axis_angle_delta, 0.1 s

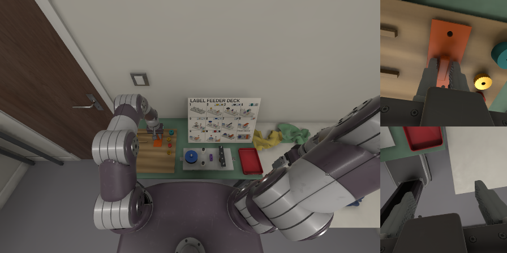R 216 -406 1111, 0 0 -100, 0 -100 0, 94. L 501 211 879, 0 0 -100, 0 -100 0, 22. Base. Head 0 55. Camera 14 -1 1693, 57 0 -82, 0 -100 0

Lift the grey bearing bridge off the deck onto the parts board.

right position: 0.0 0.0 0.0
left position: 0.0 0.1 1.9
base: 0.0 0.0 0.0
head: 0.1 -0.1
